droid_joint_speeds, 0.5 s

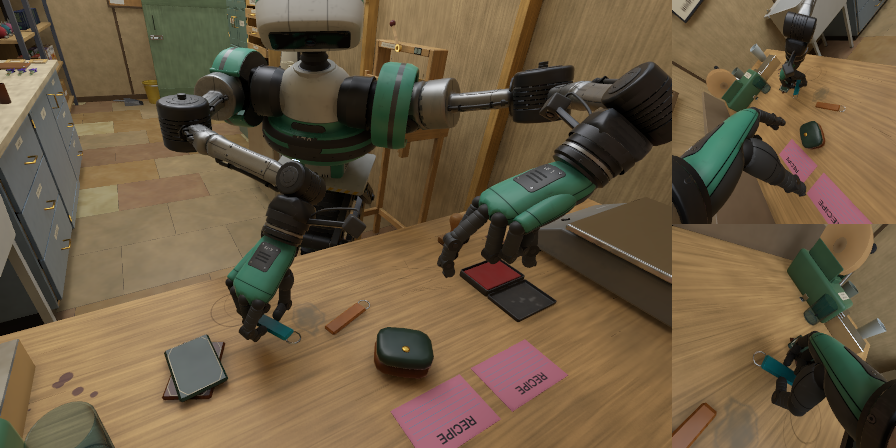R joints 102 -5 -92 64 -129 84 -93, 616 120 41, 1 0 -100, 97 -25 1, 10, tips 18 29 107, 18 63 108, 7 44 65, -10 41 59, -21 40 53. L joints -36 115 56 70 137 -81 -64, 556 400 200, 0 0 -100, -42 91 0, 96, tips 15 9 124, 24 -102 126, 6 -103 126, -10 -40 66, -22 -39 59. Torso joints 155. Camera 957 305 462, -82 -22 -52, -28 96 5

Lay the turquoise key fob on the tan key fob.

[0.06, 0.04, 0.04, 0.09, 0.04, -0.01, -0.10, 1.00, 0.000, 0.000, 0.000, 0.000, 0.000, 0.000, 0.000, 0.000, 0.000, 0.000, 0.002, -0.002, 0.000, 0.000, 0.000, 0.00, 0.00, 0.00, 0.00, 0.00, 0.00, 0.00, 0.00, 0.000, 0.000, 0.000, 0.000, 0.000, 0.000, 0.000, 0.000, 0.000, 0.000, 0.000, 0.000, 0.000, 0.000, 0.000, 0.000]
